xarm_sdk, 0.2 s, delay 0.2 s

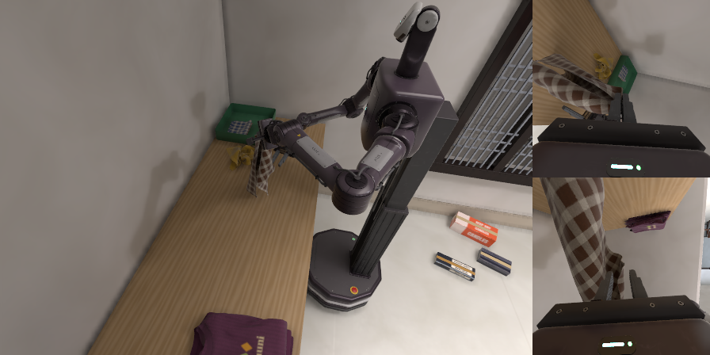R 476 51 295, 27 94 -21, -96 28 0, 29. L 544 102 477, 47 -67 -58, 34 -47 82, 2. Base. Camera 332 998 1145, 14 -70 -70, -98 -22 2
right.set_servo_cartesian([475.5, 50.9, 294.6, 179.3, 78.0, -106.9])
right.set_gripper_position(222)
left.set_servo_cartesian([544.1, 101.7, 476.8, 125.2, 0.2, 35.5])
left.set_gripper_position(15)
base.move(0.0, 0.0, 0.0)

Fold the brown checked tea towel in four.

right.set_servo_cartesian([484.5, 79.6, 289.5, 179.3, 78.0, -106.9])
left.set_servo_cartesian([544.1, 101.9, 476.8, 125.2, 0.2, 35.5])
left.set_gripper_position(0)
base.move(0.1, -0.2, 0.0)
